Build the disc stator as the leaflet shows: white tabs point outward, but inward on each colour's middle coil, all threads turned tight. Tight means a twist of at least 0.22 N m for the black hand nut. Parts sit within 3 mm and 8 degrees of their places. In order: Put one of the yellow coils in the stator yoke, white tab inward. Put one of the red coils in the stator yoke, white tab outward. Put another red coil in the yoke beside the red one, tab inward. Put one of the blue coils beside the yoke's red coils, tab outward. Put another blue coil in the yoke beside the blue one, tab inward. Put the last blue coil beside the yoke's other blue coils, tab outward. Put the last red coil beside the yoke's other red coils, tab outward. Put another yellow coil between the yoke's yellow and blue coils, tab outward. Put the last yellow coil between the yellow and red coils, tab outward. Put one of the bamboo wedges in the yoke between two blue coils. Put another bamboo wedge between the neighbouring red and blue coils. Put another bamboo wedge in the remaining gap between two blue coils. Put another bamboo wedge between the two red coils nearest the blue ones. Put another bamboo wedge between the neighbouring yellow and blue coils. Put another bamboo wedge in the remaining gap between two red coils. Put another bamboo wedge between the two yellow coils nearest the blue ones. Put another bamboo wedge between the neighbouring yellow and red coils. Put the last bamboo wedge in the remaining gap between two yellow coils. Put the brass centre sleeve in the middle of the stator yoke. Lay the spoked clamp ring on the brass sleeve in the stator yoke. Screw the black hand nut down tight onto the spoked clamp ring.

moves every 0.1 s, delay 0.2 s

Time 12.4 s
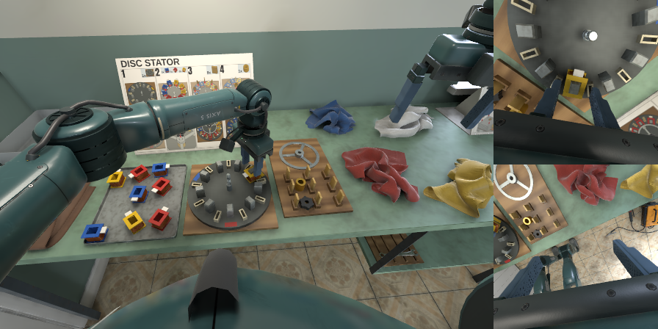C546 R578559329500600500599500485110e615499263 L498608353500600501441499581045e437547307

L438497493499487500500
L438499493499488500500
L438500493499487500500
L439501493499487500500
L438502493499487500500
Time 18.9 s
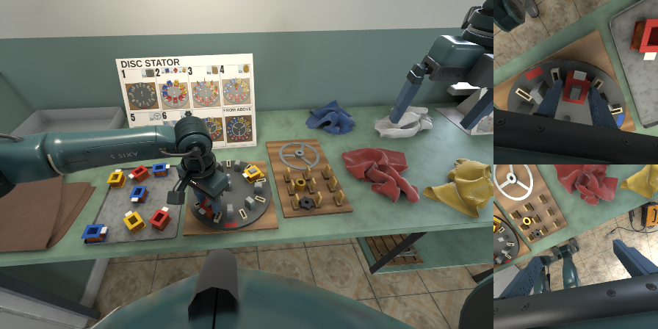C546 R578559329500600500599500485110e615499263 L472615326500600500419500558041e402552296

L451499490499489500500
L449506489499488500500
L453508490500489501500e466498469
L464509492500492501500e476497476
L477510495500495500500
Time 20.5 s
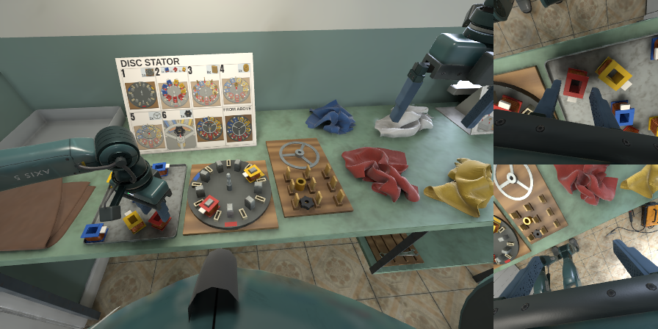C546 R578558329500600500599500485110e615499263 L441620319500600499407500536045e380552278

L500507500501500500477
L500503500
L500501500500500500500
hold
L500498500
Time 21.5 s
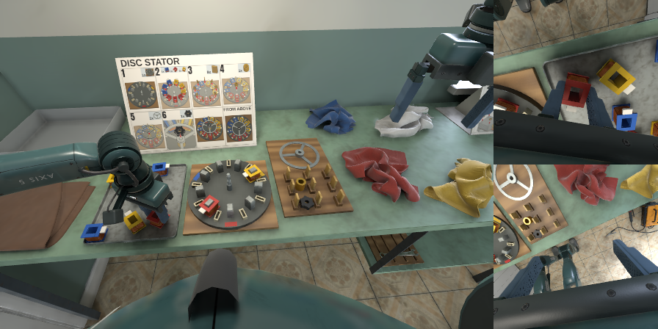C546 R578558329500600500599500485110e615499263 L442617319500600500407500536033e380551278

L552484504500485500500e535495535
L561491504499482500500
L562493504500481500500
L558495503500482500500
L551497503500484499500
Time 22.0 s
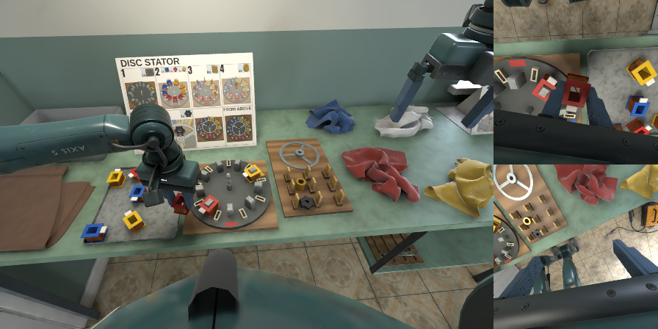C546 R578558329500600500599500485110e615499263 L465607321499600500401499512033e399549295

L536502503500490499500
L522507502500495500500
L509506501
hold
hold
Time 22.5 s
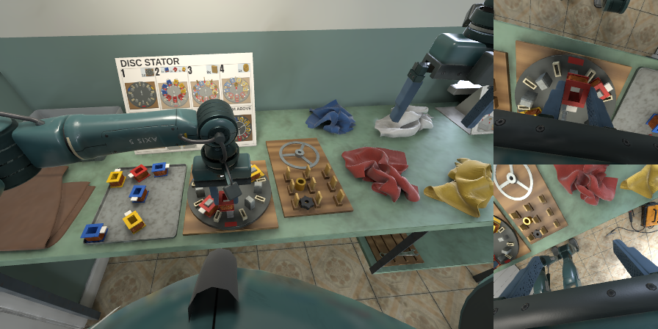C546 R578558329500600500599500485110e615499263 L486608322499600499400499492033e414551302

hold
L501502500
L501504499
L500507499
L500509500
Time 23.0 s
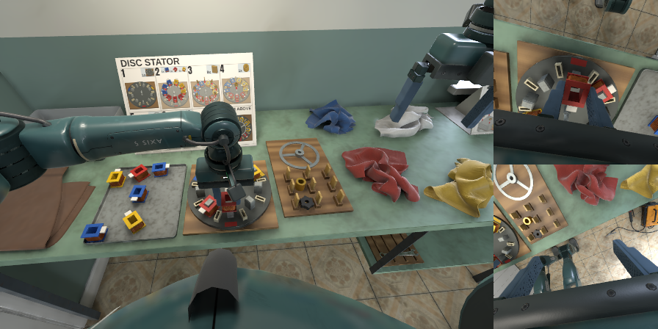C546 R578558329500600500599500485110e615499263 L486609322499600499400499492033e414552302

L500512500
L500513500
L500513500
L500511500
L500509499
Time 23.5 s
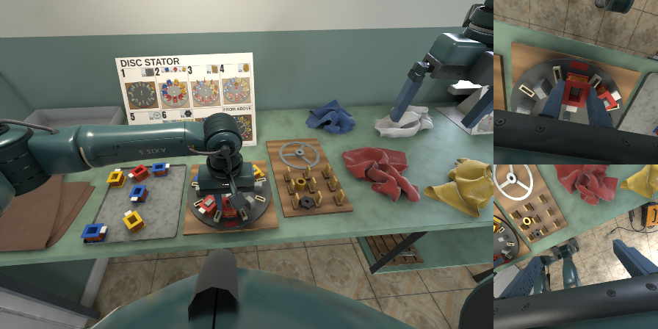C546 R578558329500600500599500485110e615499263 L486614322499600499400499491033e415554301

L500506500
hold
L500500500
hold
hold
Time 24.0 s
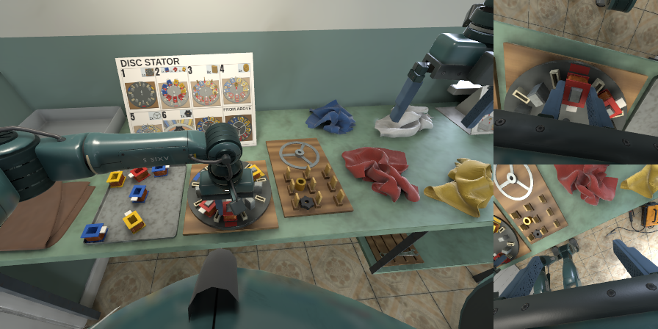C546 R578558329500600500599500485110e615499263 L486619322499600500400499492033e415556301

L500500500500500500510
L500500500500500500508
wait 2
L500494500
L500483500
L489478503500501500504
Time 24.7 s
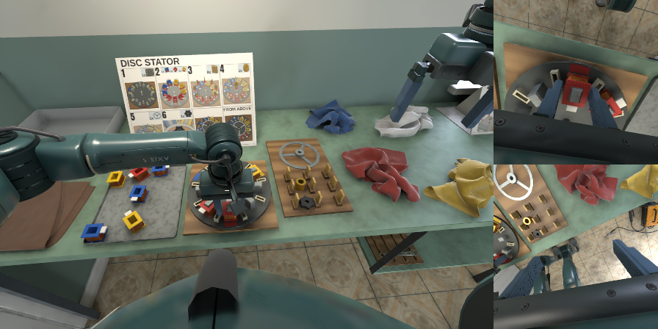C546 R578558329500600500599500485110e615499263 L486618322499600499400499492041e415556301

L471481507
L454488512500501500500
L444497515500502500500
L439503516501503500500
L438504516501503500500
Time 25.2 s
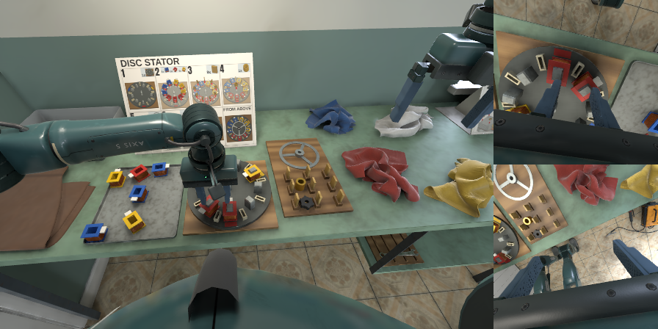C546 R578558329500600500599500485110e615499263 L472610326499600500400499493045e401551296

L438504516500502500500e466493474
L438504516500502500500
L440504516500503500500
L444506515
L455508512500501501500
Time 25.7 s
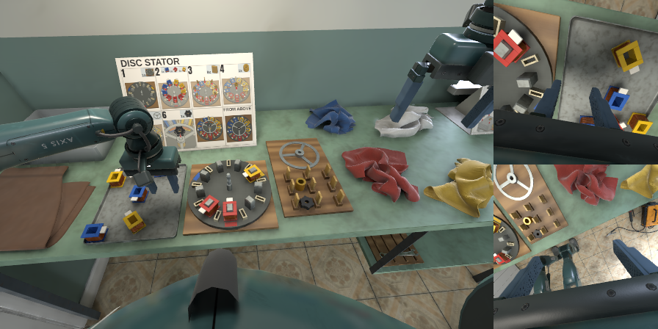C546 R578558329500600500599500485110e615499263 L438612334500600500400500498045e383549282

L472510507501501501500
L486508503
L495504501
hold
hold
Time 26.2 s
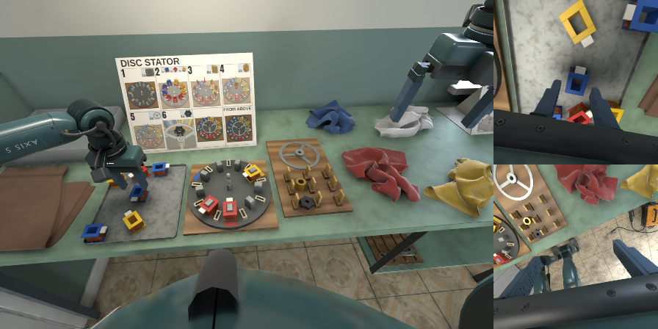C546 R578558329500600500599500485110e615499263 L421616339500600501400500500045e379550277

hold
L500500500
L500501500
L500507500
L501513500499500500500
L501515500
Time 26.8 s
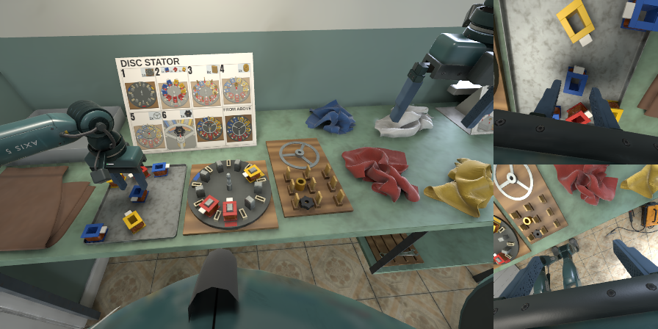C546 R578558329500600500599500485110e615499263 L421617339500600501400500500045e379550277

L500514500
L499510499
L500506500500500500477
hold
hold
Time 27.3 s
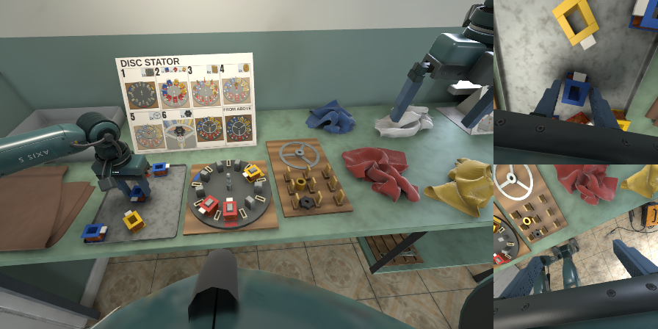C546 R578558329500600500599500485110e615499263 L421623339500600500400500500040e380553278

hold
L500498500500501500500
L501487500500502500500
L504475500500506500500
L515468499500519500500
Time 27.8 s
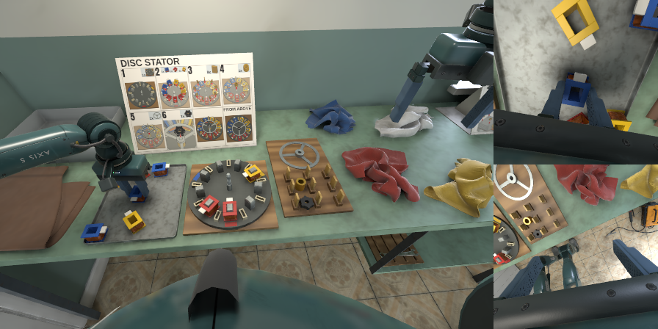C546 R578558329500600500599500485110e615499263 L421621339500600500400500502033e380552278

L528468499500532500500
L540477499500539500500
L547488498500541500500
L550493498500540500500e524496523
L550494498500540500500e526495523
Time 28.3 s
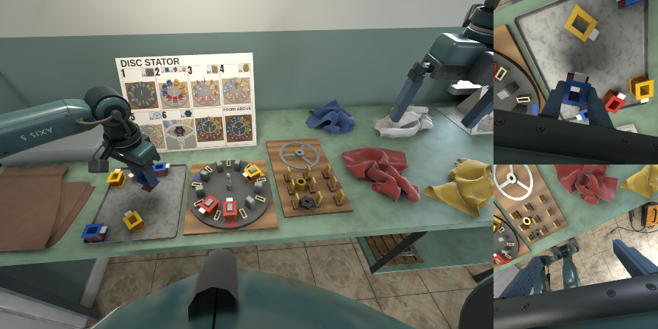C546 R578558329500600500599500485110e615499263 L438608338500600500417500556033e386548285

L549495498500540500500e529496523
L546497498500537500500
L535501498500526499500
L522506499500514499500
L510505499
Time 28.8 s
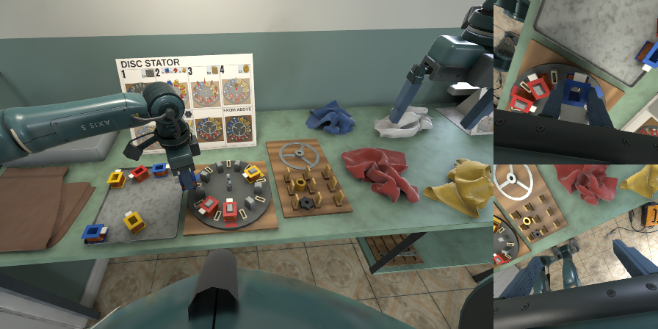C546 R578559329500600500599500485110e615499263 L462607337499600499470500595033e400547296

hold
L500500500501500500500
hold
hold
L500502500
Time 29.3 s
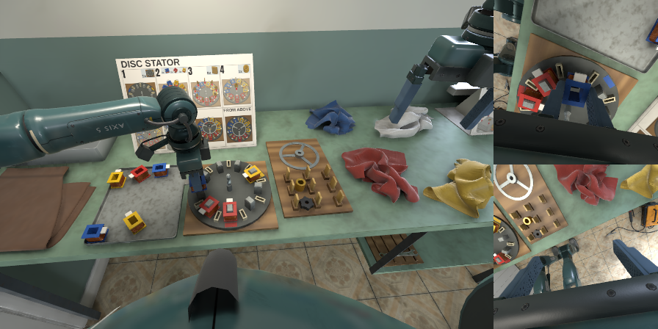C546 R578559329500600500599500486110e615499263 L465609337500600500475500597033e402548297

L500505500
L500508500
L500509500
L500511500
L500514500
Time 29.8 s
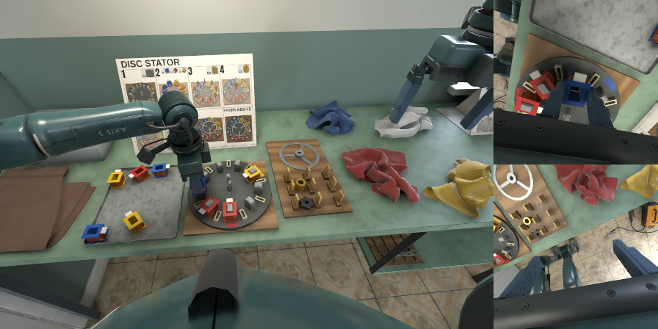C546 R578559329500600500599500485110e615499263 L465612337500600500475500597033e402550297

L500513500
L500511500
L500508500
L500506500
hold
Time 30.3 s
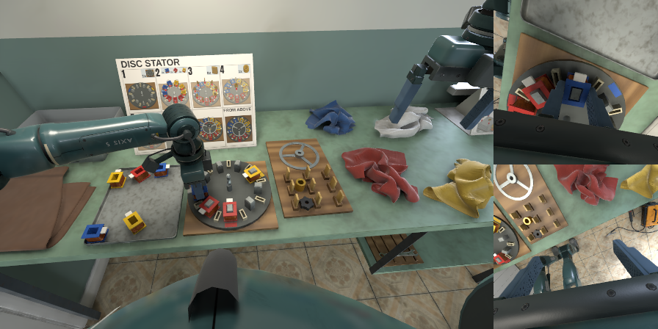C546 R578559329500600500599500485110e615499263 L465618337500600500474500597033e403552297

hold
L500500500500500500510
L500500500500500500508
hold
hold
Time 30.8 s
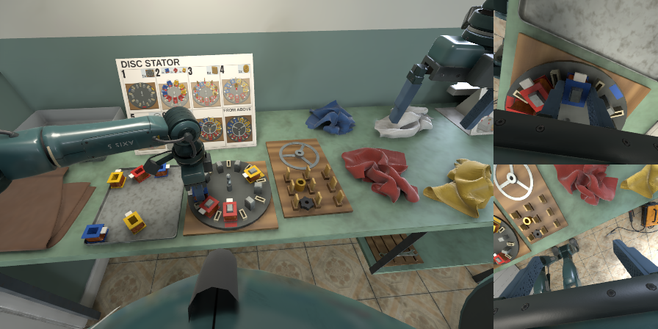C546 R578559329500600500599500485110e615499263 L465619337500600500474500597041e403553297

L500499500
L500490500
L498482501500500500504
L488480508
L476484517500501500500
L465492525500502500500
